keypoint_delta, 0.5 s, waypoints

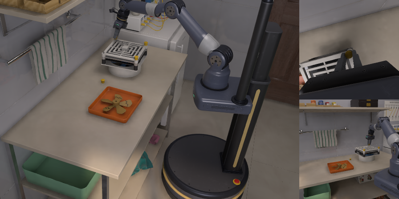R -153 916 1957, -27 96 6, 27 1 96, 22. Base. Camera 1087, 4 58 81, 100 -7 0

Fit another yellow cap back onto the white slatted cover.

R497499502508501521496500478 B500500500
